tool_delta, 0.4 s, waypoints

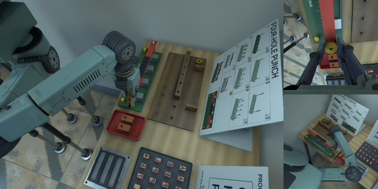R -85 578 358, -1 100 0, 90 0 -43, 27. Base. Camera 687, -6 85 52, 100 7 0

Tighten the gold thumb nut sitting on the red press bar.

R500501500499500606481 B500500500
